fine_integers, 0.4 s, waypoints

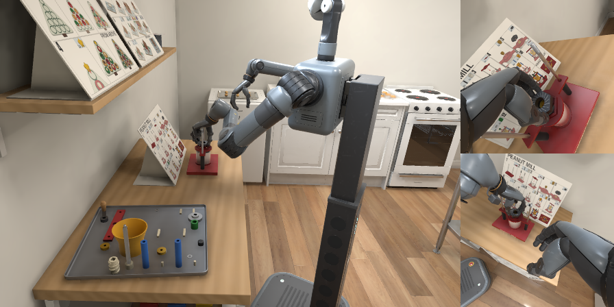R 514 -256 273, -32 13 -94, 83 51 -21, 40, tips 17 18 124, 26 75 125, 6 75 124, -15 75 121. L 600 -10 136, 2 -1 -100, -100 -1 -2, 47, tips 17 -12 124, 26 -75 125, 6 -76 125, -14 -43 56. Base. Camera -257 1271 739, 44 -81 -40, -87 -49 3
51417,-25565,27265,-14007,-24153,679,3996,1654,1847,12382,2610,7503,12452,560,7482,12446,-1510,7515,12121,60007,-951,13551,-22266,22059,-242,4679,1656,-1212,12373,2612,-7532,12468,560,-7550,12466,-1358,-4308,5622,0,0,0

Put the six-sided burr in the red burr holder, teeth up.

51379,-25540,27292,-14009,-24157,680,3989,1660,1821,12392,2599,7545,12466,560,7449,12415,-1550,7553,12118,60011,-983,12807,-22196,21993,-244,3192,1823,-3008,12170,2518,-6698,12378,560,-6750,12268,-1339,-4317,5624,-2,2,2
